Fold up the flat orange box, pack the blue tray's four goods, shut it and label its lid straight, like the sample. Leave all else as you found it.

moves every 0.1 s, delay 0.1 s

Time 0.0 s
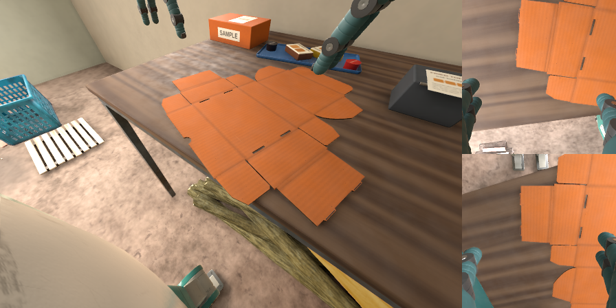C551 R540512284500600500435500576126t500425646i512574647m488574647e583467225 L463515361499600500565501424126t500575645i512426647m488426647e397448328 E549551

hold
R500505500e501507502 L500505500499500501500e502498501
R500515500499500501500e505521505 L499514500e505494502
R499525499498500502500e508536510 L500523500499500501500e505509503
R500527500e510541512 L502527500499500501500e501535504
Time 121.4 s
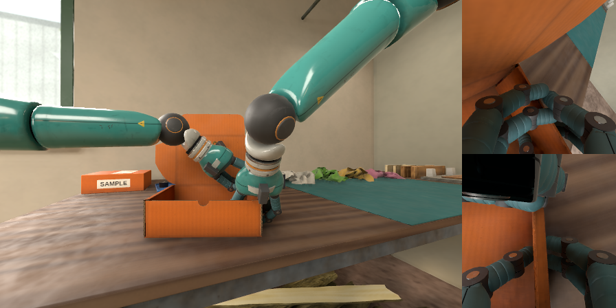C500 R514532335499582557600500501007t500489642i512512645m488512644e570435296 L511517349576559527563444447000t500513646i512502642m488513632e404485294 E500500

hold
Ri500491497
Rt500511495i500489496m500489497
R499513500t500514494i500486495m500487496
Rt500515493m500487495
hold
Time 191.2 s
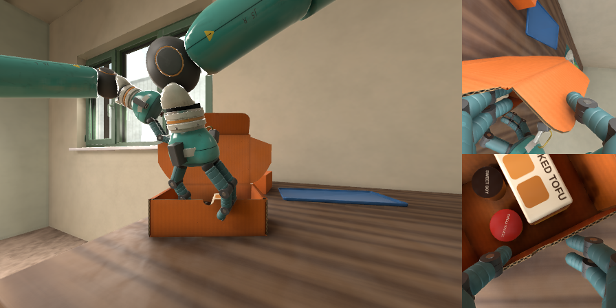C500 R488521319514594531592500461061t500460646i512538646m488538646e545429293 L469478351587548509549413491059t500540646i512464646m488462646e386472283 E500500

Ri500499501 L501509495517501501500
Rt500501500 L502511495516501502500i500495501
L502512495515500502500t500498499i500494501
L502513495514500502500i500492501
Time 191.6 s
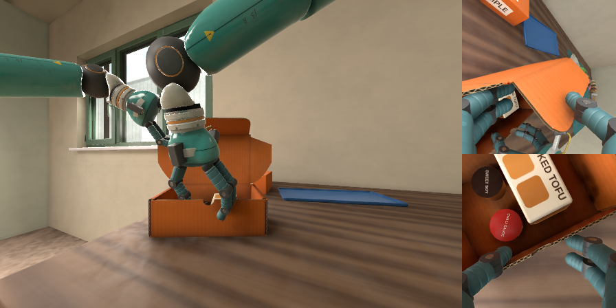C500 R488521319514594531592500461060t500461645i512538647m488538646e545429293 L469481349586547521551419471057t500539646i512466646m488462646e380474277 E500500

L502514495513500503500
L502518496511500503500i500491501
Ri500500499 L502521498509499503500i500491500
L502520500505499503500t500501500
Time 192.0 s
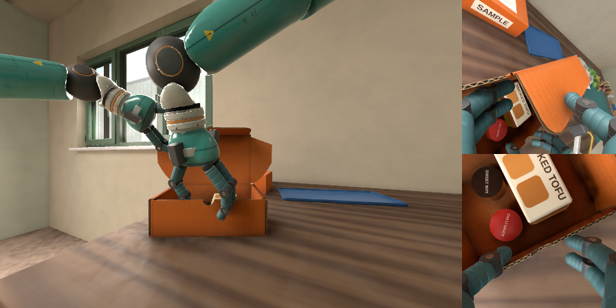C500 R488521319514594531592500461060t500461645i512537647m488538646e545429293 L469485347584546530555428458057t500538645i512465647m488462646e376475272 E500500

Rt500501501 L502515502500499503500
L502507501500500502500t500500501i500494500
L501499501
Rt500502500 L500488503496501500500i500496500
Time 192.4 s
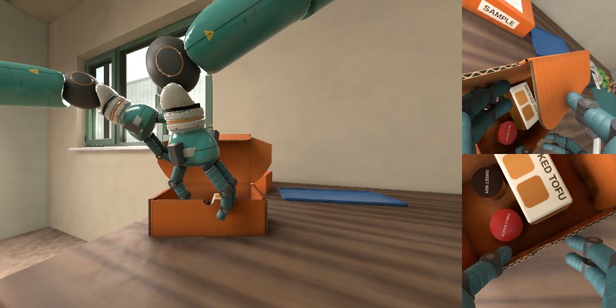C500 R488521319514594531592500461060t500460646i512538646m488538646e545429293 L470491347581547534558432455061t500539645i512460647m488462646e375476271 E500500

R500500500500500500500 L500479506491501499500i500498500
R500500500500503500500 L500481506487501498500t500497499i500501499m500502500
R499499500500506500500 L500487506484501498500t500493499i500506500m500504500
R498499501500507500500 L499490507484501498500t500494499m500504500e512493514
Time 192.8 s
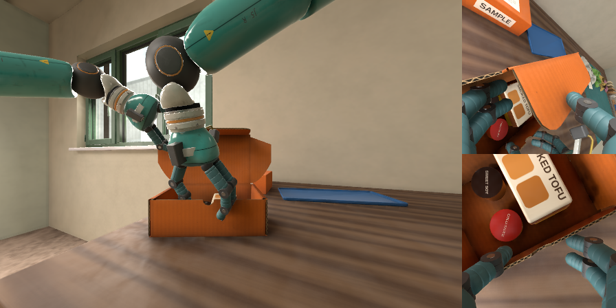C500 R488521319514594531592500460060t500461646i512538646m488538646e544429293 L470485348582549529557428460063t500540646i512457647m488462646e378474274 E500500

R498497501500508500500t500500499 L498491507485501498500t500501500i500503500m500498500
R498488500500509500500 L495492505486500500500t500504500i500501500
R499478500500509500500t500499500 L491493503487500502500t500505501
R507474502501503502500 L486492503487499503500t500502500
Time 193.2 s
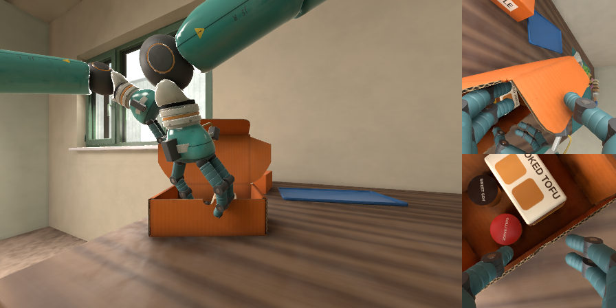C500 R487519319518594529586500448059t500462645i512538646m488538646e542429292 L469480351584552515554418480058t500538645i512462647m488463646e383471280 E500500

R516475506502496504500 L483492503488499504500
R526481509503490506500 L479493502496501506500t500499500
R531489511503486507500e552489495 L474496501505502507500
R534492511504484507500 L469498501511502508500
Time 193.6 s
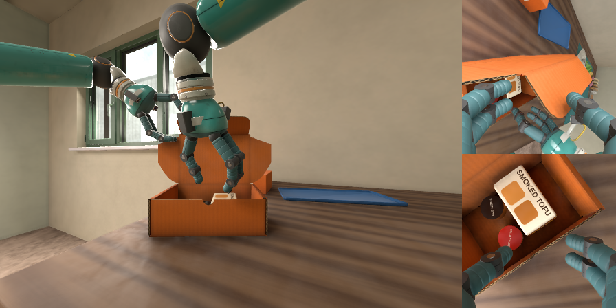C500 R492509321514594531586504449060t500461645i512538646m488538646e554423290 L463477351582557508558419492061t500540645i512462647m488462646e386467282 E500500

R534493511504484507500 L468499500514502509500
R535493511504484508500 L470500500515503510500
R536493512504484508500 L475503502514504510500
R535493512504484508500 L483507504514505510500
